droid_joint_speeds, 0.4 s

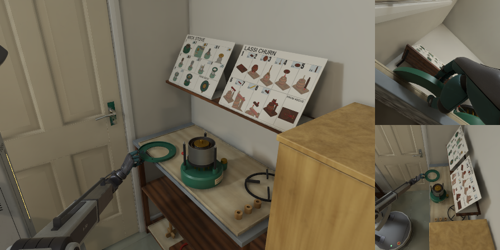R joints -73 68 239 -133 -78 127, 444 707 23, 96 26 -7, 7 2 100, 34, tips 15 23 122, 24 73 123, 7 71 123, -8 31 78, -19 33 70. Torso joints 496. Base. Camera 268 -630 845, 29 86 -43, 94 -33 -3

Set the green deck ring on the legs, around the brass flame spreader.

[0.00, 0.00, 0.000, 0.00, 0.00, 0.00, 0.78, 0.000, 0.011, 0.000, 0.000, -0.012, 0.000, 0.000, -0.017, 0.000, 0.000, 0.000, 0.000, 0.000, 0.000, 0.000, 0.000, 0.000, 0.000, 0.000]
